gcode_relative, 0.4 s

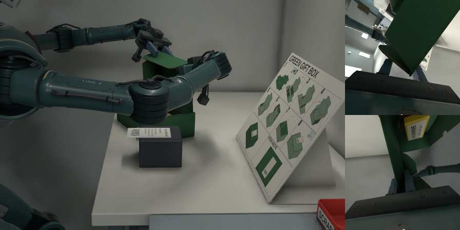R 567 -51 173, -3 93 -35, -100 -5 -4, 13. L 552 58 226, -6 -96 -26, 95 2 -30, 46. Base. Camera -55 -1264 487, 42 86 -30, 90 -43 2

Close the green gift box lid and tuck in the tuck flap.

T1 G91 G1 X-4.7 Y-23.0 Z-0.4 A0.4 B-2.6 C1.4 S45.4
T2 G91 G1 X0.0 Y0.0 Z0.0 A0.0 B0.0 C0.0 S45.6
